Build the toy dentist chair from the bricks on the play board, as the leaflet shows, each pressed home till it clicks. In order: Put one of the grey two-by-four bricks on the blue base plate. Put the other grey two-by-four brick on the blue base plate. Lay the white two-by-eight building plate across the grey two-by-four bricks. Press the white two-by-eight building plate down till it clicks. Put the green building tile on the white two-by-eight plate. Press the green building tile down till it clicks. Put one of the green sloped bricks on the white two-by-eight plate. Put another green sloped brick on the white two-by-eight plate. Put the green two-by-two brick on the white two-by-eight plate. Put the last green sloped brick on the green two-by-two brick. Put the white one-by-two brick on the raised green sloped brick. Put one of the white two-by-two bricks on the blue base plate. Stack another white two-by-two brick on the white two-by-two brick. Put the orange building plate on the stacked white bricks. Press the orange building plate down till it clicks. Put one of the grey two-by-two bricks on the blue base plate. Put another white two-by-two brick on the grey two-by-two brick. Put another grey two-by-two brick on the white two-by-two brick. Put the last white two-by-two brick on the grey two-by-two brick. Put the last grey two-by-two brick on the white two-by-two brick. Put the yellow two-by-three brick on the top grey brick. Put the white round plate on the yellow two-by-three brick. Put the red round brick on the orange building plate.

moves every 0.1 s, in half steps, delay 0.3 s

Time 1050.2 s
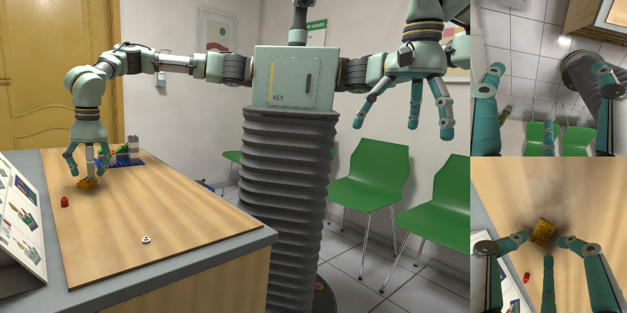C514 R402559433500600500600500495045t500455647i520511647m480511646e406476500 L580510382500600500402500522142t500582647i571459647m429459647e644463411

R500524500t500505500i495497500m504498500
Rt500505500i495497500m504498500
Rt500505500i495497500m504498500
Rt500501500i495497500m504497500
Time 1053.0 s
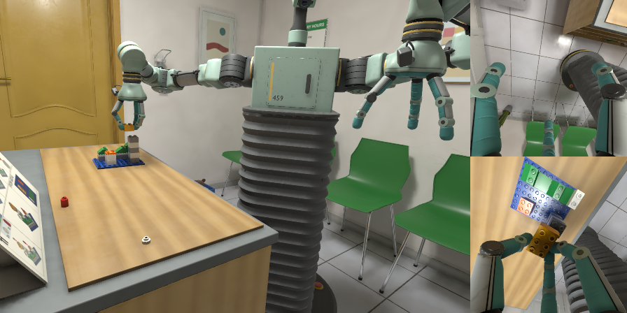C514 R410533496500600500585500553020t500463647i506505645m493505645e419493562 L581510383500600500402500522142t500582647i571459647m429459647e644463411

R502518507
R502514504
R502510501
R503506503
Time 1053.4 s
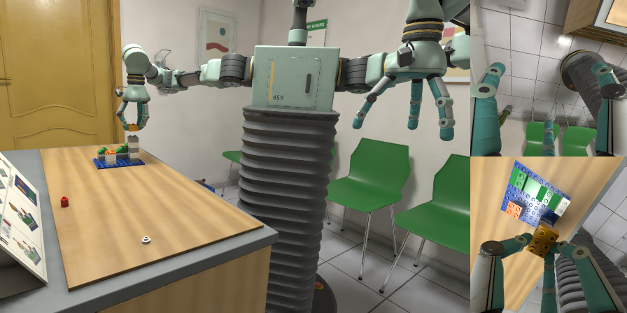C514 R410535502500600501583500556020t500463647i506505645m493505645e424493569 L580510382500600500402500522142t500582647i571459647m429459647e644463411

hold
R502500501
hold
hold
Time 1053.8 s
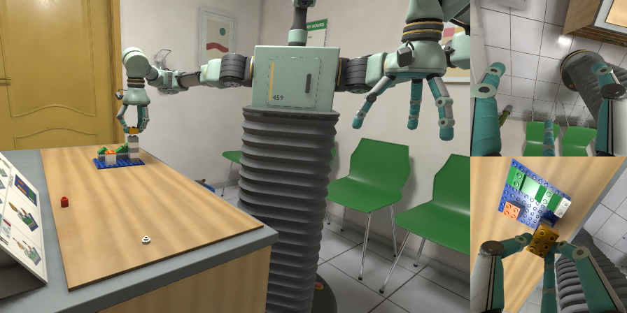C514 R410538502500600501583499556020t500463647i506505645m493505645e424494569 L580510382500600500402500522142t500582647i571459647m429459647e644463411

hold
R503500503497498507500
R503504503496496512500
R503506503496496512500
R503504503i490492493m510494494
R504504501
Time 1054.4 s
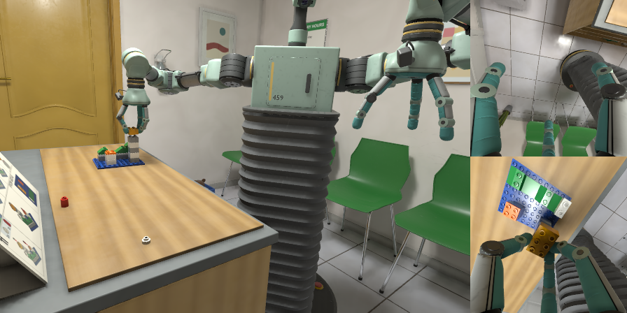C514 R410538502499600501583500556020t500463647i506505645m493505645e425494569 L580510382500600500402500522142t500582647i571459647m429459647e644463411

R502504501
R502504501
hold
Ri490491493m509492494
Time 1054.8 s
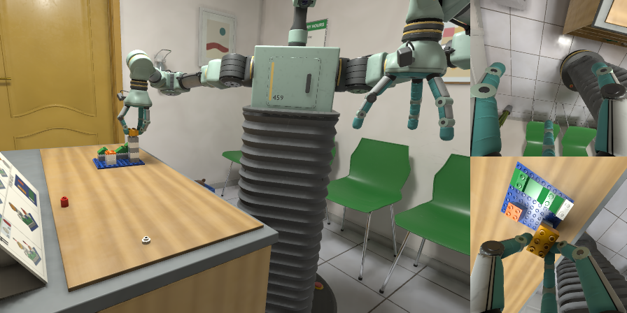C514 R410539502494600499582506557020t500463647i506505645m494506645e426495571 L581510382500600500402500522142t500582647i571459647m429459647e644463411

hold
R502500501
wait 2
R502502501t500520493i482486485m518488486
Rt500529488i473481474m527483475
R502506501t500530487i472481472m528483474
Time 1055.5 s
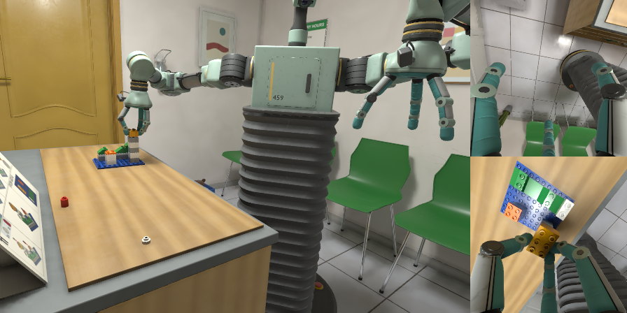C514 R410540502494600498582506557019t500463647i506505645m494505645e426496571 L581510382500600500402500522142t500582647i571459647m429459647e644463411

R500510503t500530487i472481473m528482474
R502514504t500530488i472481474e501514496
R501518506
R501522506
R501526506
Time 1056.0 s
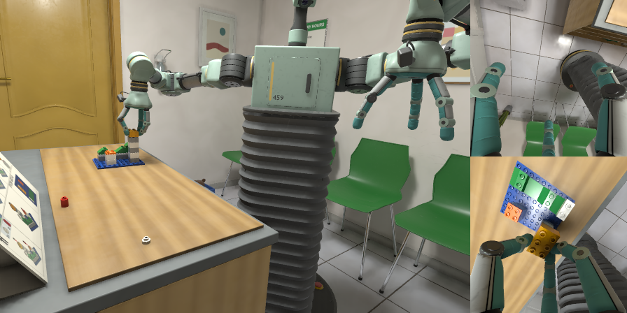C514 R410541502494600498582506557018t500465646i505506644m495506644e426496571 L581510382500600500402500522142t500582647i571459647m429459647e644463411

hold
R501522506
R501510506m527482475
R500498503
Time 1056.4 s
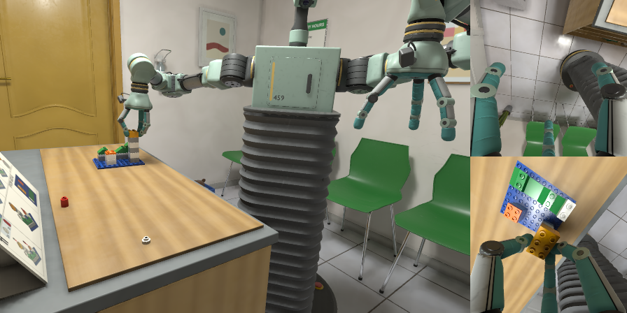C514 R410542502493600498582508557018t500464646i504506644m495506644e427498571 L581510382500600500402500522142t500582647i571459647m429459647e644463411

R503496503
R503496503
hold
hold
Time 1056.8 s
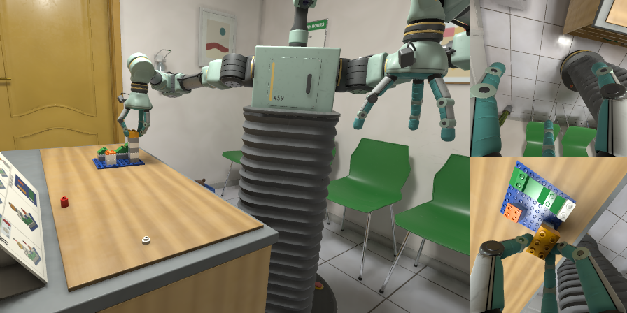C514 R410541502493600498582507557018t500465646i504506644m495506644e427497571 L581510382500600500402500522142t500582647i571459647m429459647e644463411

hold
Rt500509497i488489490m511491492
Rt500485500i510502501m489503502
Rt500480499
Rt500479499i511504502m489505502
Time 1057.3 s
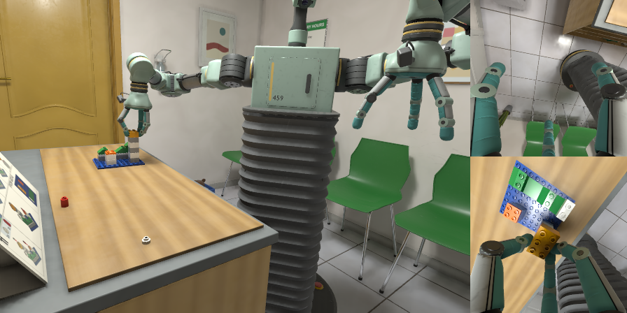C514 R410541502494600498582506557018t500465646i504506644m495506644e426497571 L580510382500600500402500522142t500582647i571459647m429459647e644463411

Rt500494499i512506502m491505501
Rt500506501m495503501
Rt500511502i505503501
Ri501501500
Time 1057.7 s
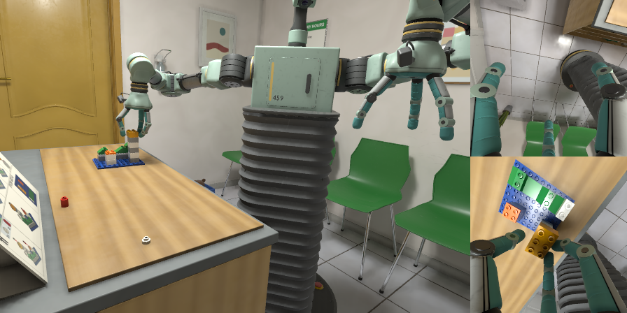C514 R410541502494600499582506557040t500446645i513507645m486508646e426497571 L580510382500600500402500522142t500582647i571459647m429459647e644463411

hold
hold
Rt500501500
hold
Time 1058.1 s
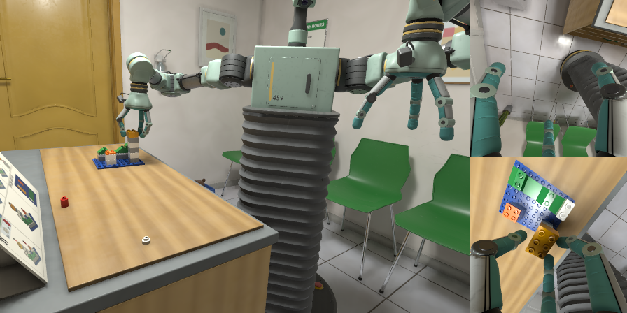C514 R410541502494600499582506557045t500453647i520512647m481511647e426497571 L580510382500600500402500522142t500582647i571459647m429459647e644463411

hold
R502482501
R502468501
R502452501502500494500
R502448501502500488500
R502460501502500488500
R502478501
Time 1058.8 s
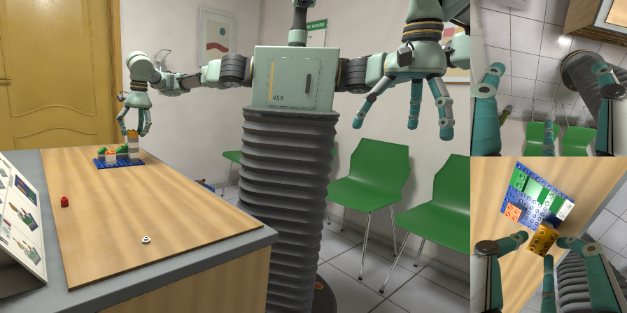C514 R410539502494600499582506557044t500455647i520512646m481511647e426496571 L580510382500600500402500522142t500582647i571459647m429459647e644463411

hold
hold
hold
Rt500498500i502501501m497502501
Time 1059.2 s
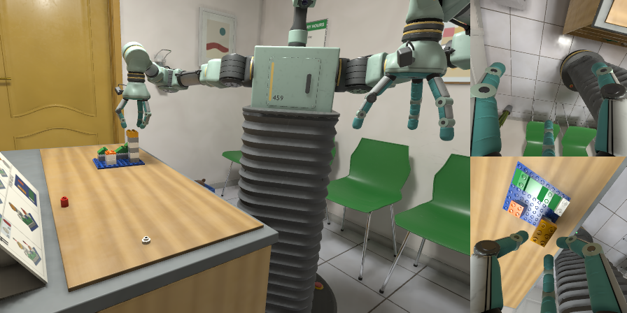C514 R410533502500600499582500557044t500455647i520512646m481511647e424492569 L580510382500600500402500522142t500582647i571459647m429459647e644463411

Rt500489503i515508505m485509505
Rt500476503i529516505m466519505
Rt500469500i540523502m462521502
Rt500477498i534520497m464521496
Rt500487497i525515495m475514494
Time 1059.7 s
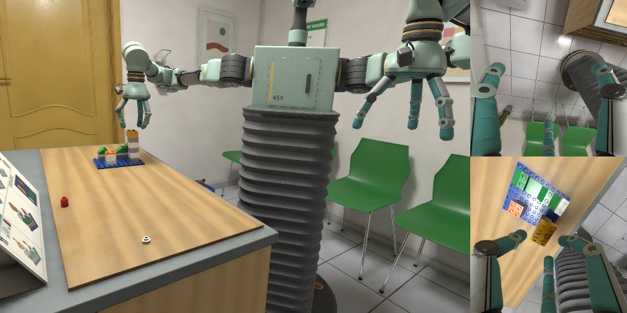C514 R410533502500600500582500557060t500449649i527516649m473516650e424492569 L580510382500600500402500522142t500582647i571459647m429459647e644463411

Rt500493498i514508495
hold
hold
Rt500498500
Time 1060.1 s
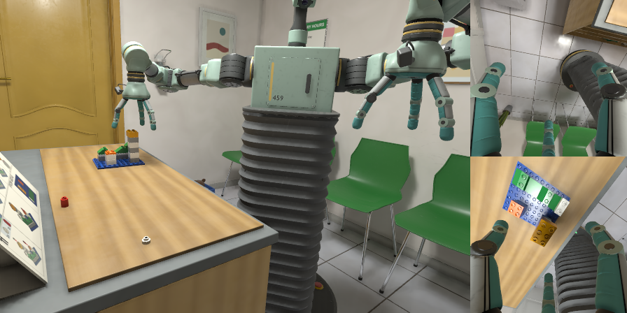C514 R410533502500600500582500557139t500421647i566538649m433539648e424492569 L580510382500600500402500522142t500582647i571459647m429459647e644463411

Rt500499500
R507486488t500512500i492496500m507496500
R516470464t500513500i489494500m510494500
R531466427500502500500t500511499i489494500m510495499
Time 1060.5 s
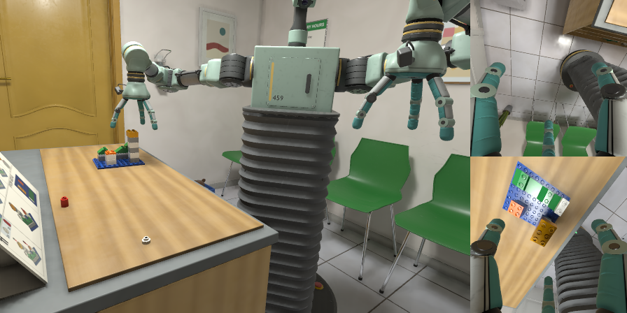C514 R410533502500600500582500557142t500417647i571541646m429541647e424492569 L580510382500600500402500522142t500582647i571459647m429459647e644463411

R544480392t500508499i490494500m509495499
R555498366t500506500i490494500m510495500
R558508356500504500500t500506500i490494500m511494500
R559512355t500506500i490494500m511494500
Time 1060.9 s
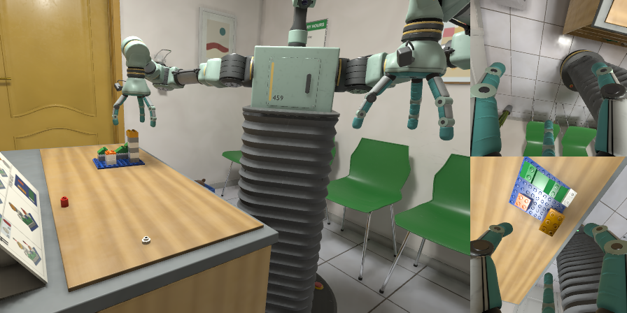C514 R413529495500600500582500557123t500430647i559534647m439535647e420490564 L580510383500600500402500522142t500582647i571459647m429459647e644463411

R558512356500506500500t500507500i490494500m510494500
R558512356t500507500i490494500m510494500
R558512356498504499500t500508500i490494497m511494498
R559512355497504500500t500509500i490494493m510494494
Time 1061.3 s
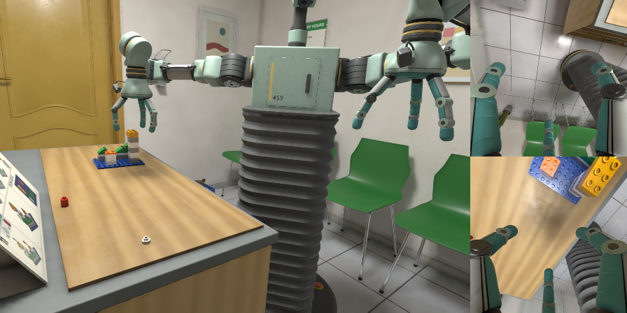C514 R422531469500600500583500555099t500438647i548528647m452528647e409485541 L580510382500600500402500522142t500582647i571459647m429459647e644463411

R559514355497506500500t500509500i490494489m510494490
R559514355497506500500t500509500i489494489m511494488e526472335
R559514355498506499500t500512494i490494492m510494491
R559512355498506499500t500512491i490494496m510494495
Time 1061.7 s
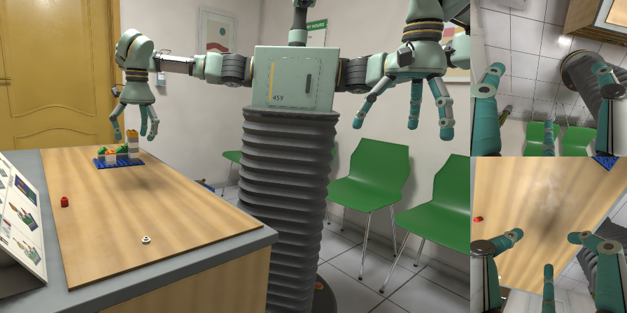C514 R432533444500600501585500553073t500448647i535520642m464521643e405475512 L580510382500600500402500522142t500582647i571459647m429459647e644463411

R559512355t500512488i492495499m508495499
R558512356497504500500t500512491i495497500m505497500
R558512356497504500500t500509494m503498500
R558512356t500507498
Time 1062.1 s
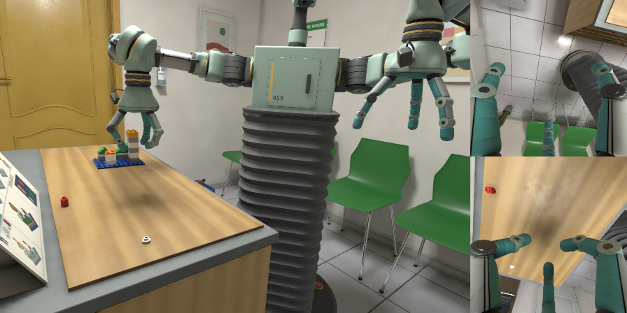C514 R442536418500600501587499550044t500462640i523513633m476513633e410471485 L581510382500600500402500522142t500582647i571459647m429459647e644463411

R558512356499504502500t500505500
R558520359499504502500t500505500
R554532364497504500500t500500499i497498498m503498498
R544556389t500502500i500500499m501500500
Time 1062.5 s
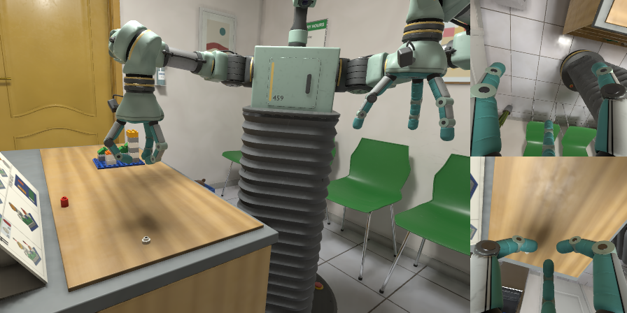C514 R451539393500600501588499548031t500473633i519511633m480511633e423472460 L581510382500600500402500522142t500582647i571459647m429459647e644463411

R527586429497502500500
R511598468t500502500i501501501m499501501
R501590493
R499564502
